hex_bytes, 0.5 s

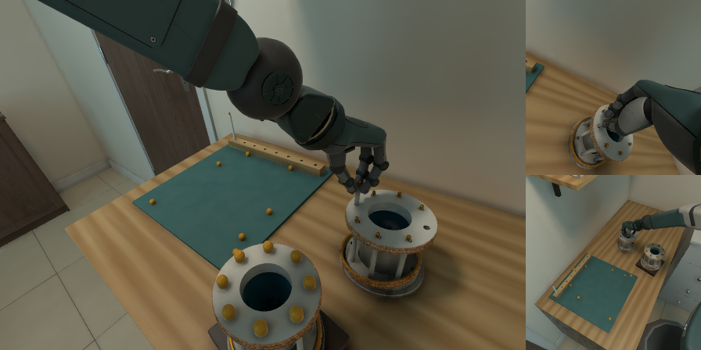R 114 264 333, 12 99 4, 92 -12 37, 0, tips 16 38 124, 22 55 125, 4 51 125. Base. Camera 425, -7 57 82, 99 13 0

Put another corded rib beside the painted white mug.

7F58246AF800800800FFF800800800800800800800800800800800800
